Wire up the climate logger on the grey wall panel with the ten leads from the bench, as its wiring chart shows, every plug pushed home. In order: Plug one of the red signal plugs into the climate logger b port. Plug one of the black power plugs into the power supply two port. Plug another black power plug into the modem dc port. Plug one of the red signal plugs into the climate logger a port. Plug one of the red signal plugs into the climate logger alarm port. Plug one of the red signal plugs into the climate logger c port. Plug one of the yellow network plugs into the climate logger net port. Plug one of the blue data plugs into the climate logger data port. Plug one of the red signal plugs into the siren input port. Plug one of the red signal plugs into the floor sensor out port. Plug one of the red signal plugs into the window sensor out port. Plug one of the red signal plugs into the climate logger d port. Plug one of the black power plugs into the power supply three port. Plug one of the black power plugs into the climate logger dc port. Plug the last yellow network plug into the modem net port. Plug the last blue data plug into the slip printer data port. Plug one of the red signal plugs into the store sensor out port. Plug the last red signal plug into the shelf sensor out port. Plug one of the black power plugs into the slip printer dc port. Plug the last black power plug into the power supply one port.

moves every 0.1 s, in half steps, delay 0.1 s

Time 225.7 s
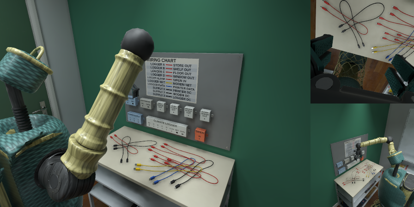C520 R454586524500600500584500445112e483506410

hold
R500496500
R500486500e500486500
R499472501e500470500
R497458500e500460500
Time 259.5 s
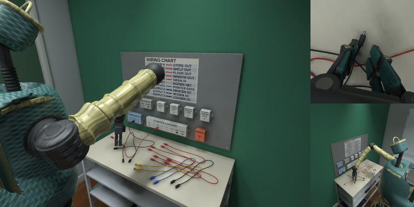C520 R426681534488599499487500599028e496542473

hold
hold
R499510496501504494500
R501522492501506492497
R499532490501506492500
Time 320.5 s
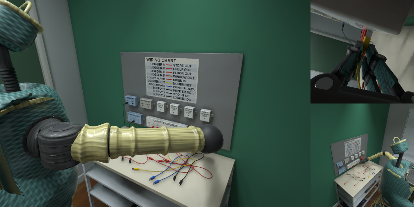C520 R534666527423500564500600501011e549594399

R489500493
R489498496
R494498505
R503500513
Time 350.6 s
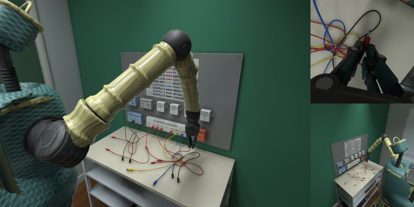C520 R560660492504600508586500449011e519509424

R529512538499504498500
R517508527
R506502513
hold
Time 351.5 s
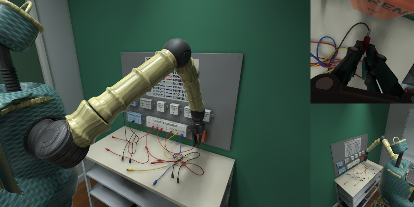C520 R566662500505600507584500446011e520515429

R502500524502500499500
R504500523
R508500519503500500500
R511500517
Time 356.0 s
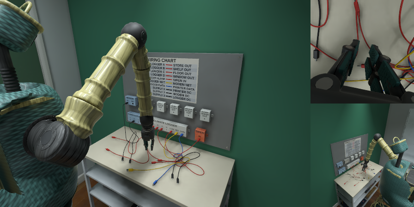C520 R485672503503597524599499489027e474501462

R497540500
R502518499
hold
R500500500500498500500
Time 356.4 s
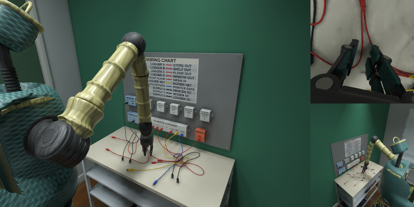C520 R484680503503597524599500489027e474506466

hold
hold
R500498500
hold
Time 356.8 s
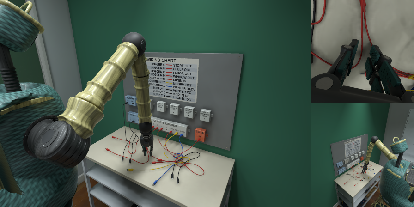C520 R484680503503597524599500490027e474506466

hold
hold
R500508500
R500518500
R500528500
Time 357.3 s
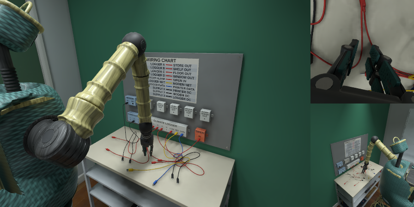C520 R484681503503597524599500490027e474508467

R500536500
R499530498
R499520498
R500508500
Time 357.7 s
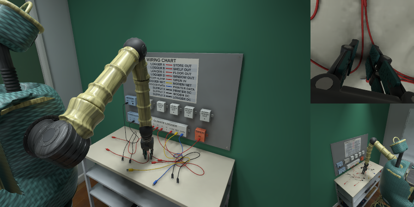C520 R484688503503597524599500490027e474513471

hold
R500504500500500500497
R500504500500500500509
hold
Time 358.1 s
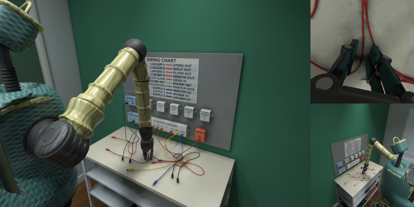C520 R484688503503597523599500490024e474513471

hold
hold
R500502500500500500490
R500502500500500500490
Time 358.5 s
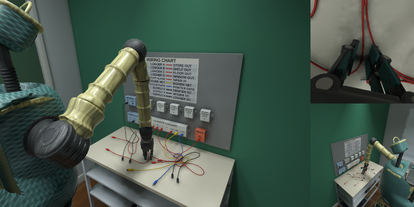C520 R484688503503597523599500490025e474513471

R500502500500500500490
R498502501502500499484
hold
hold
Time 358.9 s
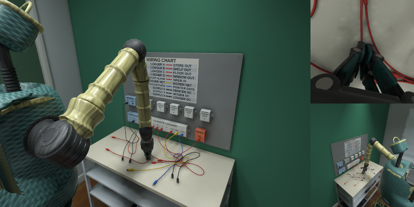C520 R484688503503597524599499490003e473513472

hold
hold
R497492500
R496482501500496500500
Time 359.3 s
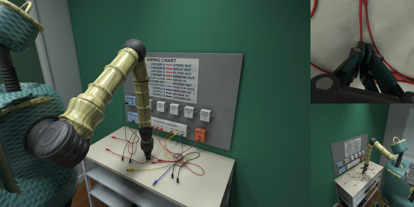C520 R484688503503597524599499490003e473513472

R491466502500492500500
R486454502500488500500
R480450501498484501500
R475452505498480501500
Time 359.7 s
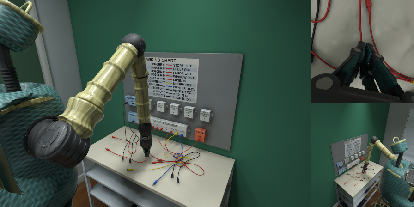C520 R481679503501597524600499498003e473505466

R461462509501468502500
R444474511501454502500
R428484511500440500500
R419492513500434500500
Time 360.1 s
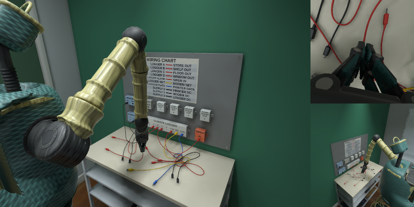C520 R470672505493597523595499531003e476500460

R427504512500440503500
R442512509500452503500
R464522507501468502500
R478532502500482500500
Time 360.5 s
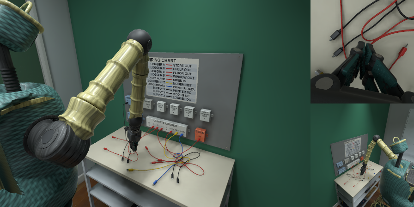C520 R457675507485597519578500563003e481505461

R486536502500490500500
R491536502500494500500
R494536502500496500500
R493534501500494500500
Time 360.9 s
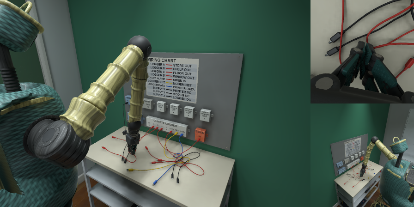C520 R455683508484597518574500568003e480511467

R493524501
R496514501500498500500
R499506498
hold
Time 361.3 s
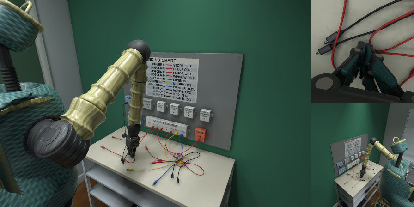C520 R454687508484597517572500569003e479515470

R500500500
hold
R500500500500500500525
hold
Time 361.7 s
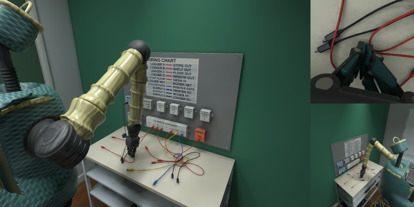C520 R454687508484597517572500569008e479515470

hold
hold
hold
hold
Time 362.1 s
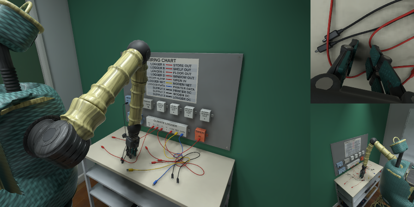C520 R454687508484597517572500569028e479515470

hold
R499488498
R499474498
R500452500
R501432502
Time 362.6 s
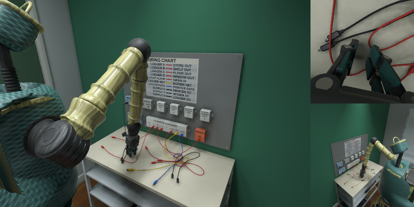C520 R454681508484597517572500569028e481510466

R513424510499504498500
R532432523497512497500e550468435
R561456545493524495500e552494454
R588482562491534495500
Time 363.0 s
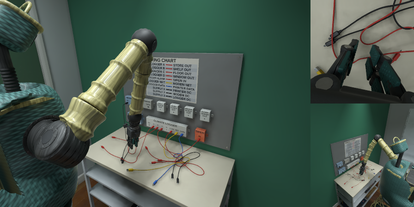C520 R461667513488598517578499562028e490503453

R596508565489536493500
R588524562489534493500
R563544544493524495500
R537560526497512497500
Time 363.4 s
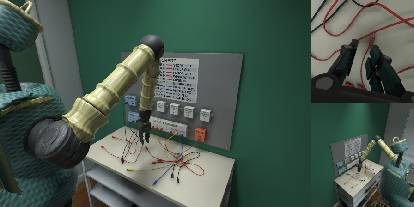C520 R479672525494599511591500542028e495512456

R517558512499506498500
R507542505
R500520500502500499500
hold
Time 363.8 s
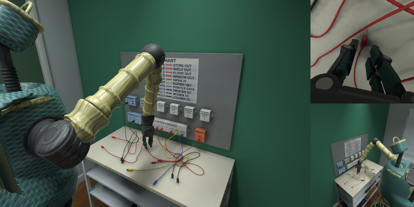C520 R482681527495599511592500539028e496519461

hold
hold
R502506493500500500495
R503514485500498500493
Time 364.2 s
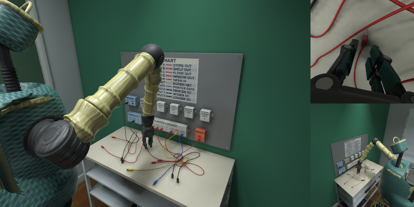C520 R482681526495599511592500540026e495519462

R504524486
R501530494
R495528507
R493520514
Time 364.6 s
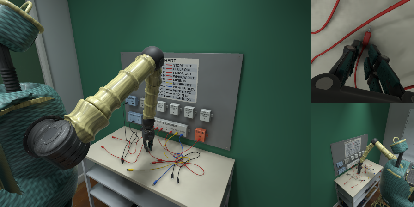C520 R482687525495599511591500540021e495523464

R495512509
R497508503
R498506501
hold
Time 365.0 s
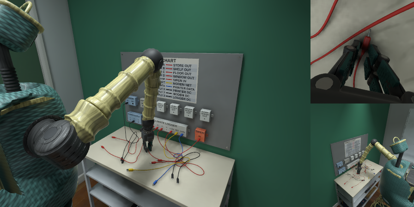C520 R482689526495599511591500540021e494524466

hold
R500504500500500500490
R500502500501500502490
R498502501501500502485
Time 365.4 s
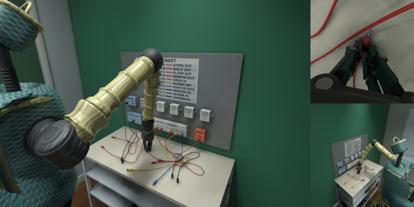C520 R482689526495599511591500540012e494525466

hold
hold
hold
hold
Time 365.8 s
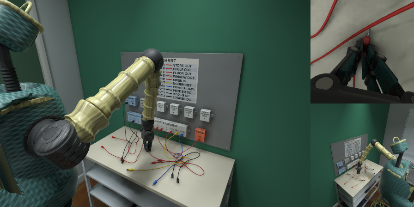C520 R482689526495599511591500540011e494525466

hold
R502500493
R506496485
R511488473
R513478466
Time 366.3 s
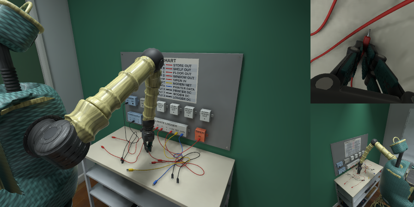C520 R483688523495599511591500540011e495523464

R511456473
R509434482e514450454
R518416487499506498500e518442441
R536408483499512498500e522440427
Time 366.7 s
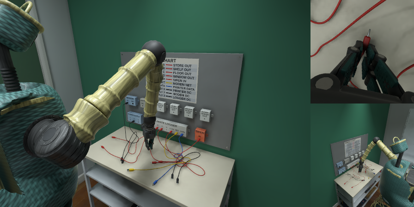C520 R486675519496599511592500539011e498512454

R562414474500522500500e529446419
R584424464498530501500
R598432458498534501500
R602434457500536500500
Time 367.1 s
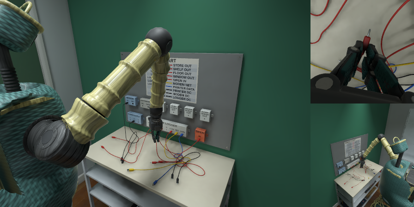C520 R503657511497599512598500519011e505501436

R602434457499538498500
R602434457499538498500
R603434458499536498500
R605436457497536500500e515476430
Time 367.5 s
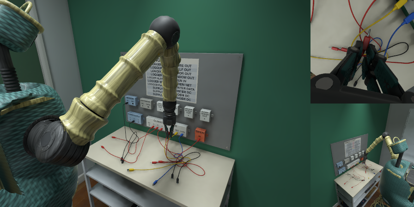C520 R525643502501599512600500491011e508494419

R603436455497538500500e511480436
R602436457499538498500e505480441
R602434457499536498500
R600436461499536498500
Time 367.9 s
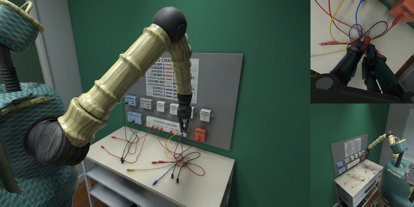C520 R548629492504599511593501464011e511490404

R593448474499532498500
R582462492499524498500
R565484519499516498500
R548502538499508498500
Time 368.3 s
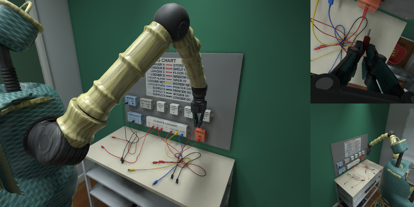C520 R566621490505599510585501447011e513491402

R530510540
R517508527
R506504510
R500498503
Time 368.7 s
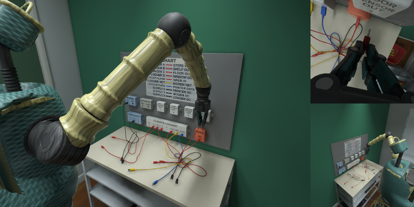C520 R571623495506599509584500446011e515495408

hold
hold
hold
hold
